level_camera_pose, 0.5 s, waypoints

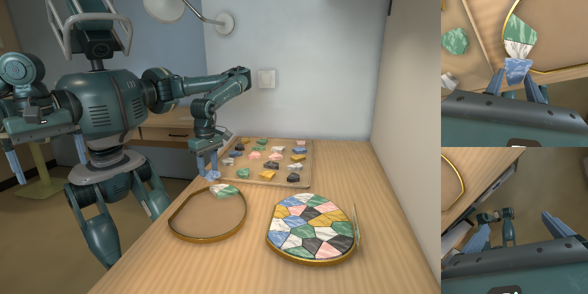R -381 215 524, 0 100 0, -71 0 -70, 110. L -67 373 796, 0 100 0, -72 0 -69, 43. Base. Camera 444, -2 35 94, 100 7 0
R405554381500600500429500430110 L483593449500600500428500431043 B500500500

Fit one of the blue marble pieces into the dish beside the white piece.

L479594439500600500501500400040
